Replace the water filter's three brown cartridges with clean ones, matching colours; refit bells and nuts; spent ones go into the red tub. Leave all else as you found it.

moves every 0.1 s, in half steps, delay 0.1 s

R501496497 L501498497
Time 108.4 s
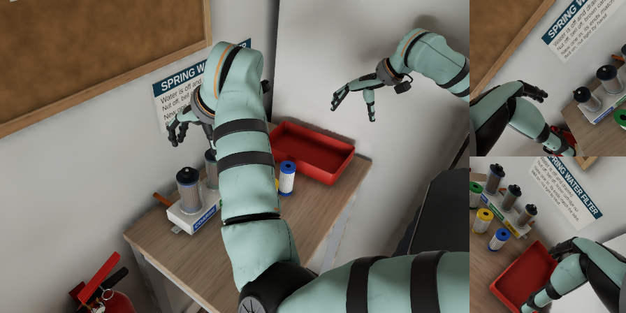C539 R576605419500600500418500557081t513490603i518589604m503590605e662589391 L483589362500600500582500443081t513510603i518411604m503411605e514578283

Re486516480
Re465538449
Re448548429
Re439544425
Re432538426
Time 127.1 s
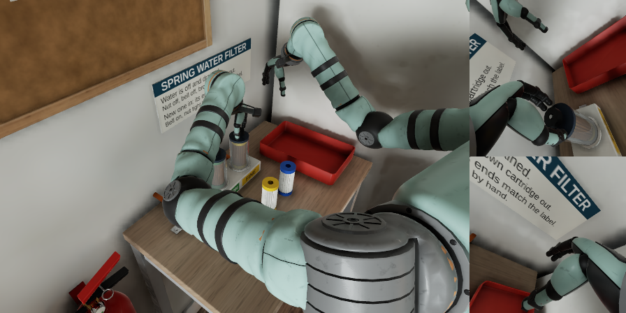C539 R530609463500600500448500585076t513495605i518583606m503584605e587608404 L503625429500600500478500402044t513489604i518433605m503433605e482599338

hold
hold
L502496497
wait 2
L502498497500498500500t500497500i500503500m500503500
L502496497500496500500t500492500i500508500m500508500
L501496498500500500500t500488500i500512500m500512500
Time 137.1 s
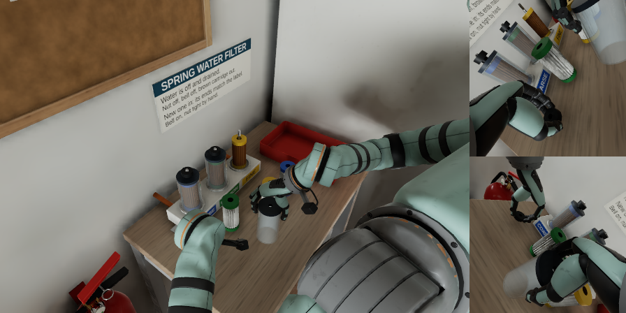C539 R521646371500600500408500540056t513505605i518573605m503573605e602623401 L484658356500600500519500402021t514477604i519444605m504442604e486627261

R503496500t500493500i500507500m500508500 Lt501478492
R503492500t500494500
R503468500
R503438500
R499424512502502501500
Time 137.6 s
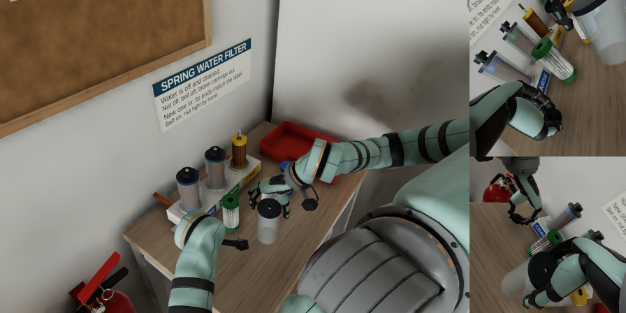C539 R521639371500600500408500540070t512498605i518580605m503581605e600621402 L484658356500600500519500402021t514477604i519444605m504442604e486627261

R494422528e475462519
R485440552500504500500e486460527
R477460576500508500500
R473468590500508500500
R472470595500508500500
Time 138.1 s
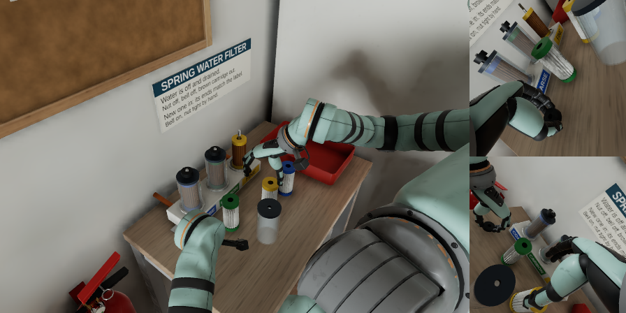C539 R515624390501600500411501545070t512498605i518580605m503581605e597612408 L484658356500600500519500402021t514477604i519444605m504442604e486627261

R472470595502510501500
R472470595500510503500
R472476595500508503500
R471482596502508501500
R472490592502508501500
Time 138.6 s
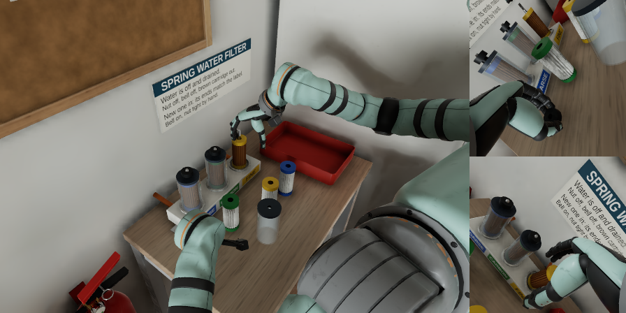C539 R506618417501600499415501553070t512498605i518580605m503581605e595603413 L484658356500600500519500402021t514477604i519444605m504442604e486627261

R475500584502508501500
R484518563503506502500
R491530538503504502500
R497522518
R502506504
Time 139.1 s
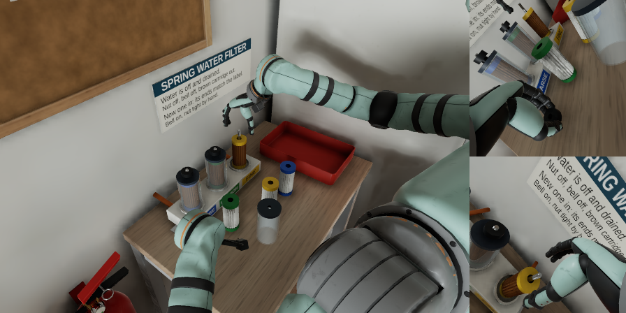C539 R503623430500600500417500556070t512498605i518580605m503581605e593600413 L484658356500600500519500402021t514477604i519444605m504442604e486627261

hold
R503498500
hold
Re489524479
Re479544458
R502498497e472546451
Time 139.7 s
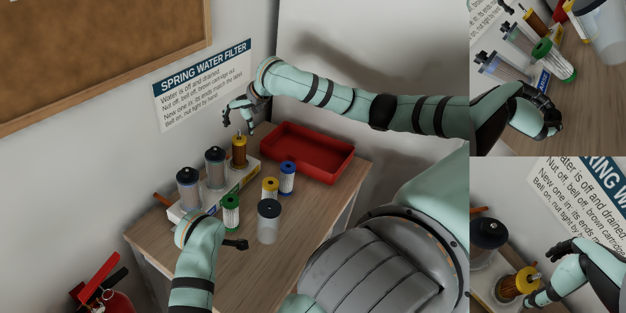C539 R503623430500600500417500556070t512498605i518580605m503581605e591605409 L484658356500600500519500402021t514477604i519444605m504442604e486627261

Re470540447
Re470534447
Re480520464
hold
hold
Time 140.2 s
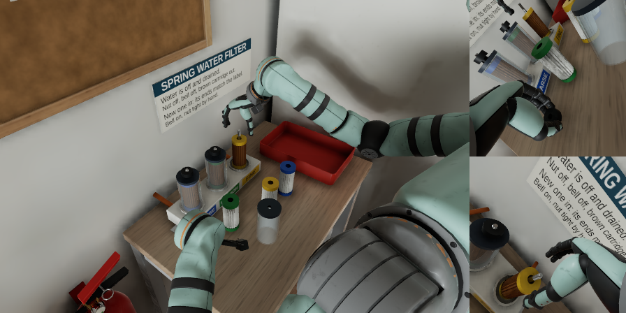C539 R502623429500600500417500556070t512498605i518580605m503581605e586613399 L484658356500600500519500402021t514477604i519444605m504442604e486628261

R503536500t500503500i500497500m500497500e517504513
R501572498t500508500i500491500m500491500e535506527
R503566500t500511500i500488500m500488500e532500527
R504542501t500511500i500489500m500488500e520496520
R503522500t500510500i500489500m500489500e512494514
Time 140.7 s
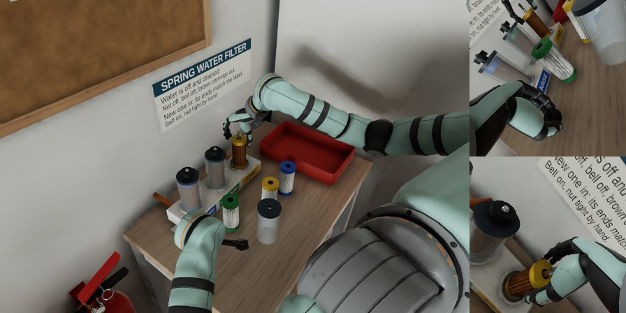C539 R502636429500600500417500556051t513507605i518570605m503571605e592613404 L484658356500600500519500402021t514477604i519444605m504442604e486627261

R504510498t500509500i500495500m500495500e507494511
Rt500498500i500496500m500496500e502496507
Rt501507499i500494499m500498499
Rt502518496i499487497m500494498
R502492501t502527493i499484495m500493497
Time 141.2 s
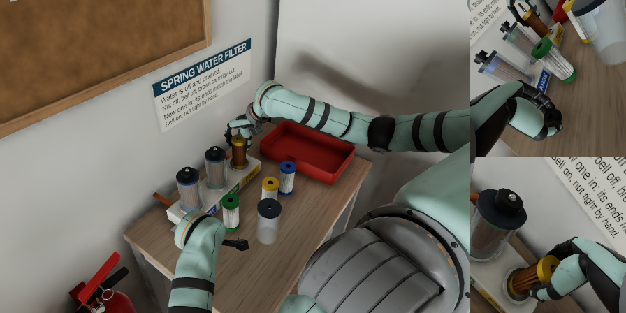C539 R502638429500600500417500556039t513512605i518563605m503563605e593613405 L484658356500600500519500402021t514477604i519444605m504442604e486627261

R503464500i499484496e498474519
R504432498t502527493i499481495m501490498e495458526
R503406500e486454522
R503390500e478450516
R503388500t502525494i500482496m500491498e476446514
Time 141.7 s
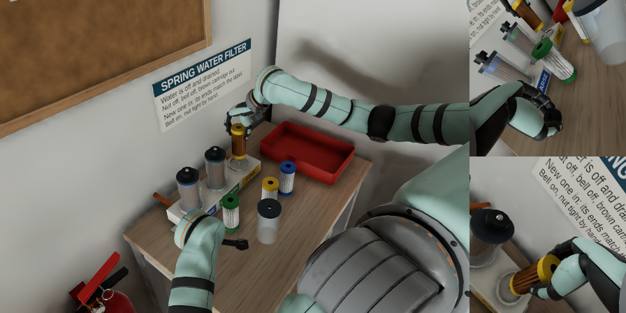C539 R502623430500600500417500556036t513514604i517562605m503562605e591603410 L484658356500600500519500402021t514477604i519444605m504442604e486627261

R506392499500502500500t502522495i500484497m500492498
R522414504500508500500t501519496i500486497m500493498
R543440510500512500500t501516497i499488498m501494499
R567482519500518500500t501513498i499490498m501496499
R586522526498524499500t501512498i499491498
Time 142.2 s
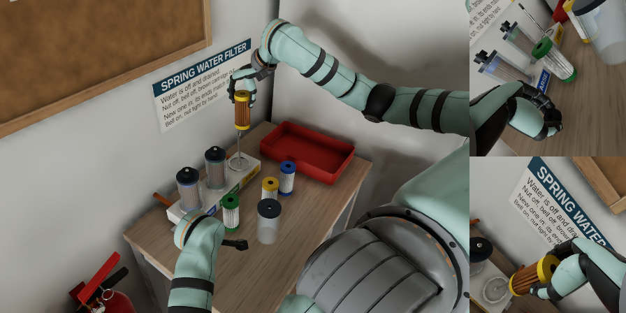C539 R508601431499600500421499562037t513513604i518562606m503562606e593596415 L484658356500600500519500402021t514477604i519444605m504442604e486627261

R592546528498526499500t500511499i499492499m500496499
R592556528501526498500t501515498i499490498m500495499
R592560525500528497500t501519496i500488497m500494498
R592562525498528499500t501521496i500487497
R590564527498526499500
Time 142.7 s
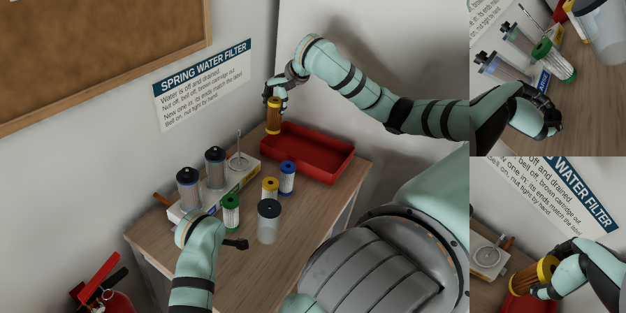C539 R535616439499600500441499581037t512513605i518562605m503562605e613611416 L484658356500600500519500402021t514477604i519444605m504442604e486627261

R587566524500524497500i499487497m500494498
R571576519501520498500t502521496
R550588514500516500500
R528588506
R510578500 L501498498
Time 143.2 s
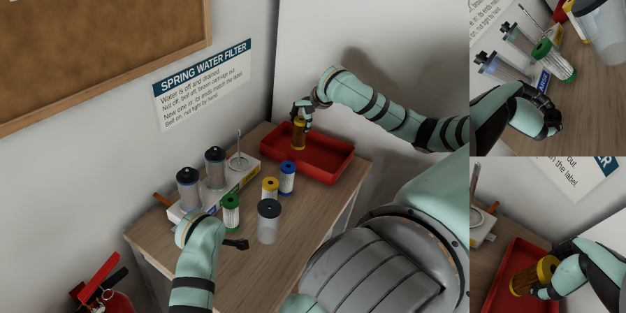C539 R551639444499600500455500589037t512513605i518562605m503562605e631622411 L484658356500600500519500402021t514477604i519444605m504442604e486627261

R501554498
R501528498
R502512497
hold
R501496498
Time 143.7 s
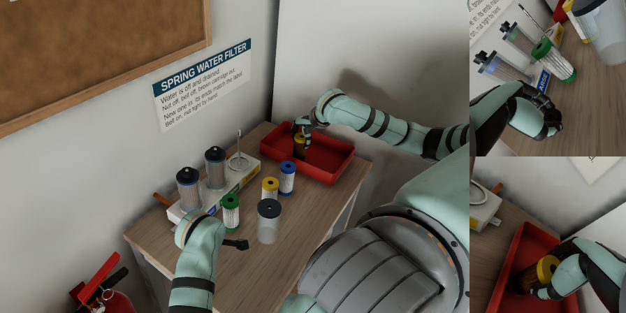C539 R551647444500600500455500589037t512513605i518562605m503562605e633624408 L484658356500600500519500402021t514477604i519444605m504442604e486627261

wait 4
R501496498
hold
hold
R501496498500498500500t501511499i500493499m500497500
Rt500501500i500499500m500499500
Rt500499500i500501500m500501500
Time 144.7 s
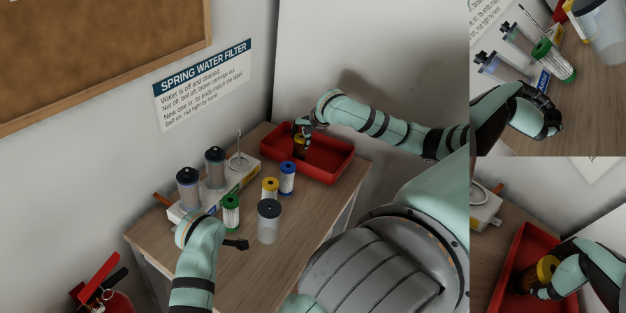C539 R551647444500600500454500589038t512512605i518562606m503562605e633624408 L484658356500600500519500402021t514477604i519444605m504442604e486627261

R501498498500502500500t500499500i500502500m500502500
Rt500499500i500502500m500503500
R501492498t500498500i500503500m500503500
R503466500t500492500i500509500m500509500
R501440498t500488500i500514500m500513500
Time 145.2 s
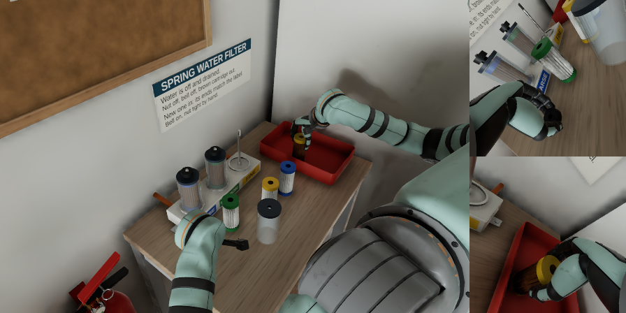C539 R551646443500600500455500589044t512509605i518566606m503566605e632624409 L484658356500600500519500402021t514477604i519444605m504442604e486627261

R494430485500496500500t500492500
R484436468500490500500
R473462444501484498500
R460488424500478500500i499500500
R453500413500474500500t501500500
